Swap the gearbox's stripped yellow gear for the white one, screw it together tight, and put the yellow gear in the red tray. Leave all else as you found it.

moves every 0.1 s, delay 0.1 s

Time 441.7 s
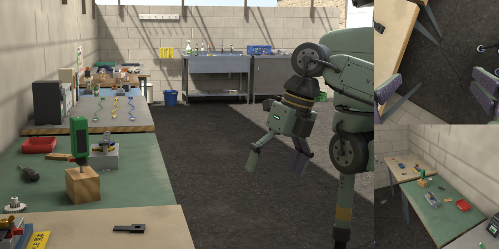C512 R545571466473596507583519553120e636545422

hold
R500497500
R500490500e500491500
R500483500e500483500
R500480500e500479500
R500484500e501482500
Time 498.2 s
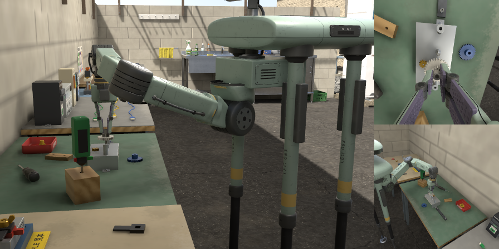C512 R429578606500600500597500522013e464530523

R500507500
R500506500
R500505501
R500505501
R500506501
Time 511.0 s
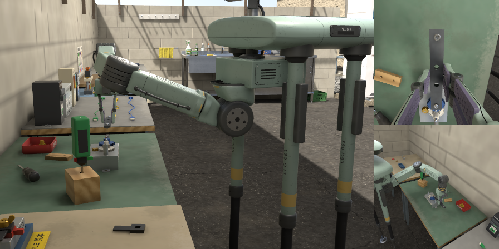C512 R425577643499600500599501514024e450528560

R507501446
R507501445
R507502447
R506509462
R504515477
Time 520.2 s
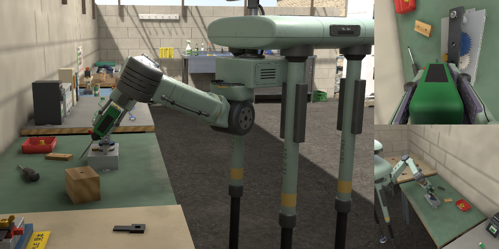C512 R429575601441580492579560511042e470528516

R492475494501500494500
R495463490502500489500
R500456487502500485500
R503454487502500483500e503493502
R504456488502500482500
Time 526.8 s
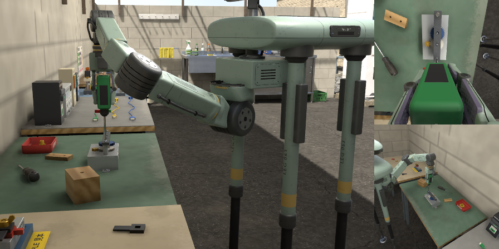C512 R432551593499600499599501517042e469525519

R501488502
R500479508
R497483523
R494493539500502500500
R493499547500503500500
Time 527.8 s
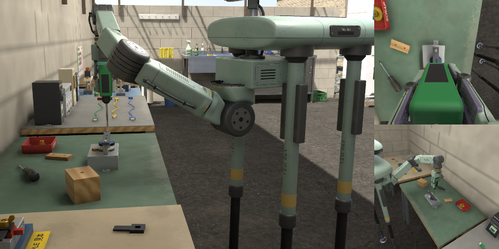C512 R428545623501600500599499515042e459517546

R499508505
R499502501
hold
hold
R499499499
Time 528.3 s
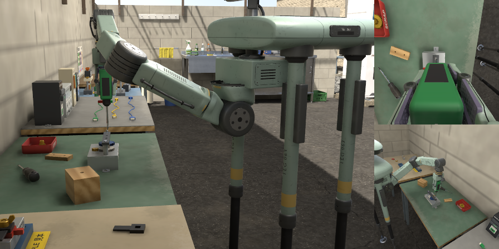C512 R427548628500600500599500514042e457519549

R498499498
R498500499
hold
R500499500
hold
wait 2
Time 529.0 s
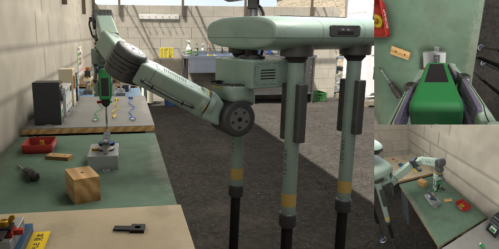C512 R426548628500600500599500514042e457519549

R500502500
R500506500
R500508500
R500508500
hold
hold
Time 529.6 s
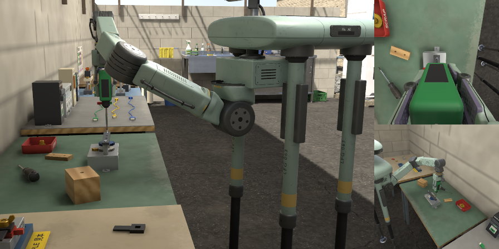C512 R427550628499600500599501514042e457519548

hold
hold
R499507500
hold
hold
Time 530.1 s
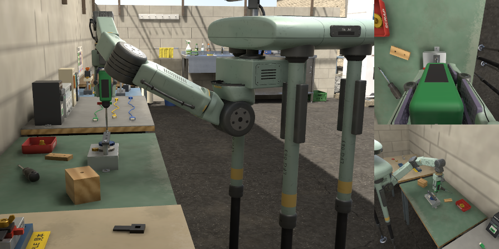C512 R426550628500600500599500514042e457519548

hold
hold
hold
R500507500
hold
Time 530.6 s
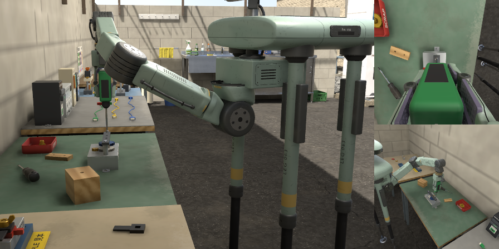C512 R426550628500600500599500514042e457520548

hold
hold
R499507500
hold
hold
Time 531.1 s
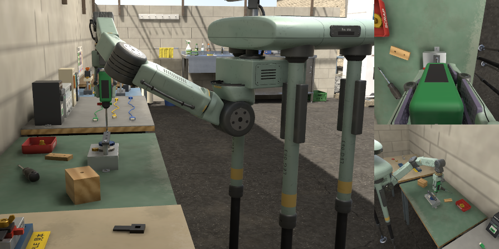C512 R427550628500600500599500514042e457520548

hold
R499507500
hold
hold
hold
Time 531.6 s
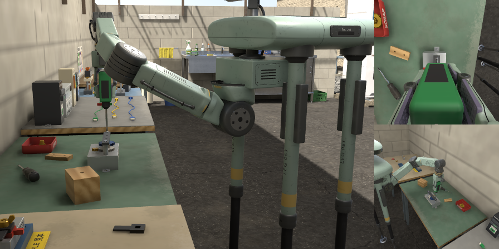C512 R426551628500600500599500514042e457520548

R500507500
hold
R499507500
R499507500
hold
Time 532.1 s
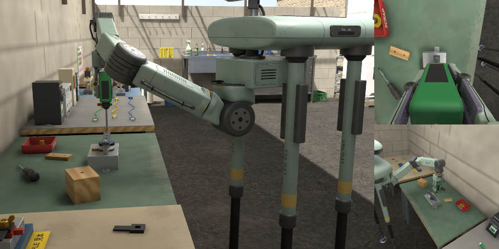C512 R427551628500600500599500515042e457520548

hold
hold
hold
hold
hold
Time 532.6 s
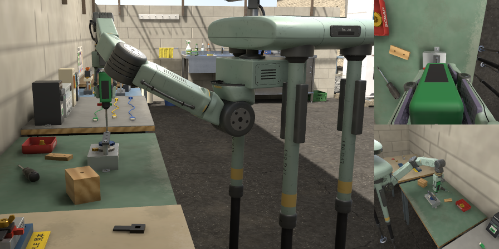C512 R426551628500600500599500516042e457520548

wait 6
R499504500499500500500
R499502500499499500500
R500501500500498500500
R500498500500498500500
R500485499
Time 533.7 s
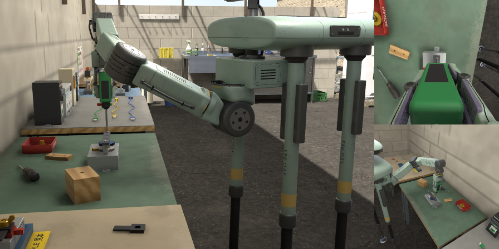C512 R426551628500600500598500518042e457520548

R500472496499502500500
R501470483
R501478467500500500500
R500489454501497500500
R500499450500495500500
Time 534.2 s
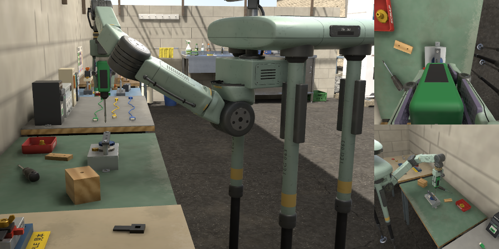C512 R426540620500600500599500517042e460515545

R500503448499494500500
R500503448499494500500
R500503448500495499500
R500504447500495499500
R500504448500494500500
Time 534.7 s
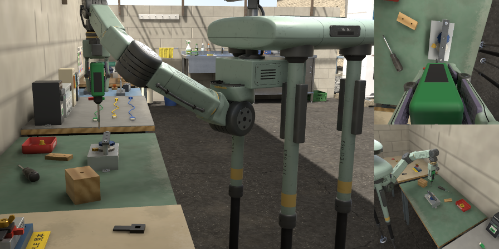C512 R426541592499600500596500527042e470519523

R500503448499494500500e530499469
R500503449499495500500e531497472
R501503449499495500500e527503475
R500503449500495500500e525507477
R500503448500494499500e531498480
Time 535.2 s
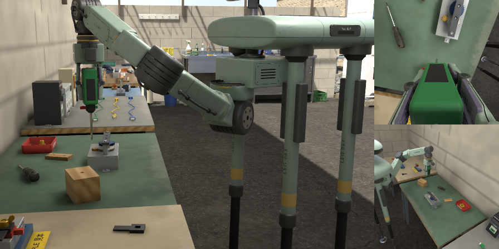C512 R427543564499600500593501536042e484521506

R500503448500494500500e531496483
R500504450499495500500
R500510455499496500500
R500517464499496500500e519506488
R500522479e518500492
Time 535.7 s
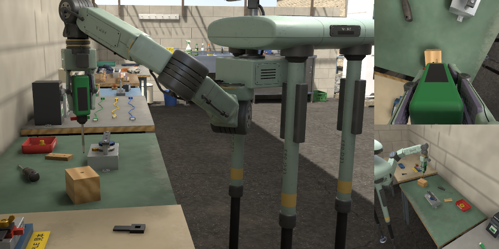C512 R427548535500600500589500546042e500524495

R500522491500499500500e512501495
R500513498
hold
hold
hold
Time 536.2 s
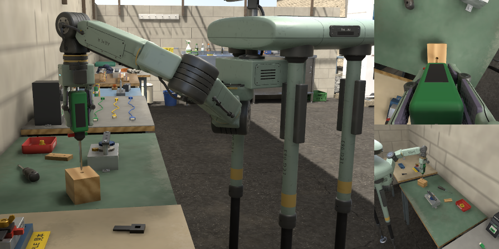C512 R427556531500600500588500547042e504525494

R501504501
R501510501
R500515500
R500518500
R501522500
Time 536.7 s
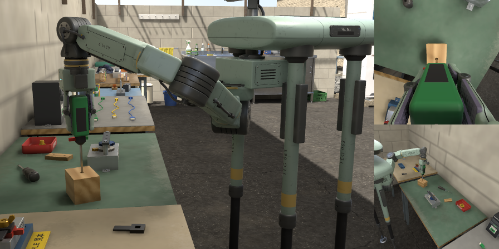C512 R427560531500600500588500547042e504527493

R500524500
R500524500
R500520500
R500511500
R501502500
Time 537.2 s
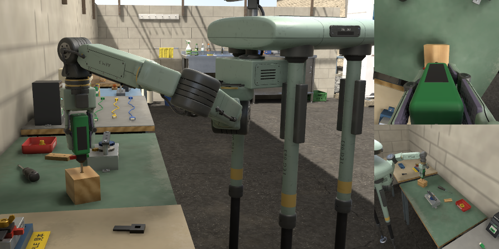C512 R427572531500600500588500547042e505533490

hold
hold
R500500500500500500516
hold
hold
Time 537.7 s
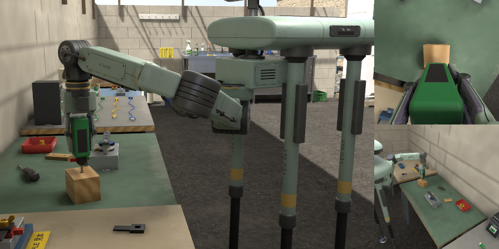C512 R427573531500600500588500547042e505533490

hold
hold
hold
R499499502
R493495512
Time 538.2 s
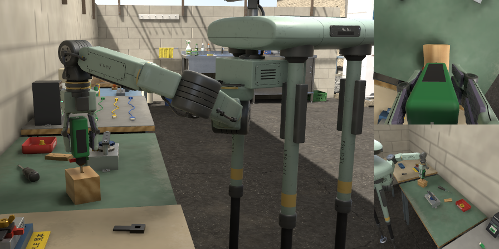C512 R427573531500600500588500547058e505533490

R487490524
R483484533499500503500
R483479533499500507532
R489475524498500512500
R495474513497500516500
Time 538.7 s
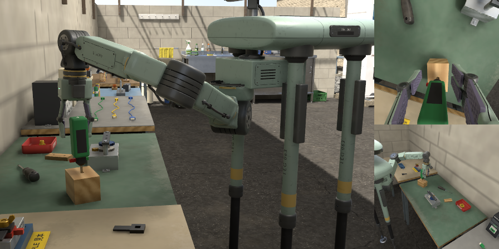C512 R419564546490600498588510547062e496527496

R498474508497500517500
R498474507498500517500
R497475507498500517500
R498475506498500517500e510502495
R499480505498500513500e501510494
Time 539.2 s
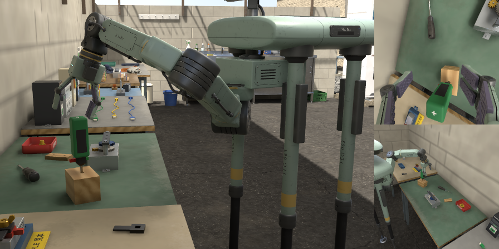C512 R418551549462592493581537546090e504522495

R499486504498500510500e500508496
R499493503
hold
hold
hold
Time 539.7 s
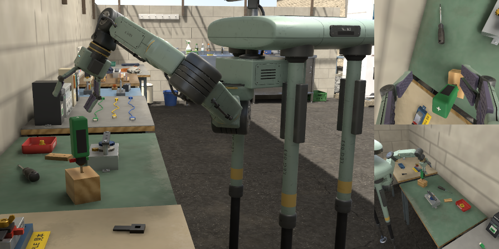C512 R418546551451587491576547545090e504525494

hold
hold
hold
hold
hold
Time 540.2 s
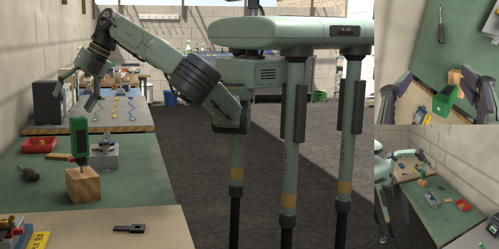C512 R418546551451587491576547545090e504525494

hold
hold
hold
hold
hold
